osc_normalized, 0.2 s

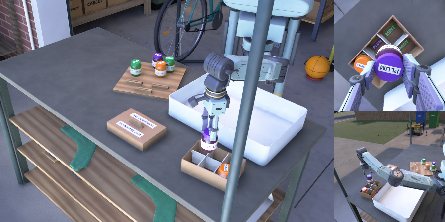R 846 -72 183, -1 -1 -100, -87 -49 1, 44. Base. Camera 1828 72 957, -78 -24 -58, -31 95 3

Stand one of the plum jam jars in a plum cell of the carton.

[0.121, 0.070, -0.141, 0.000, 0.000, 0.000, 0.39, 0.000, 0.000, 0.000]
